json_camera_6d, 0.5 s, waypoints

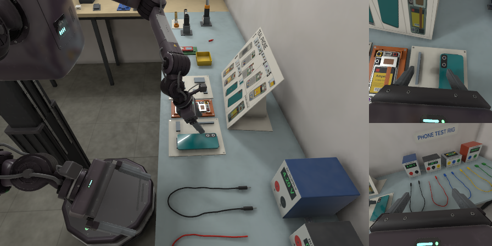R -102 173 468, 88 39 27, -15 77 -62, 110. L 64 -4 870, 51 58 64, 5 73 -69, 83. Base. Camera 681, 0 -69 -73
{"right": {"position": [-0.102, 0.173, 0.468], "rotation": [0.446, -0.511, -0.735, -0.150, 0.767, -0.624], "gripper": 0.110}, "left": {"position": [0.064, -0.004, 0.870], "rotation": [0.862, -0.376, -0.340, 0.046, 0.726, -0.686], "gripper": 0.083}, "base": [0.000, 0.000, 0.000]}

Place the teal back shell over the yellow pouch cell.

{"right": {"position": [-0.102, 0.173, 0.468], "rotation": [0.447, -0.510, -0.735, -0.150, 0.767, -0.624], "gripper": 0.110}, "left": {"position": [0.053, 0.054, 0.833], "rotation": [0.858, -0.381, -0.345, 0.046, 0.726, -0.687], "gripper": 0.083}, "base": [0.000, 0.000, 0.000]}
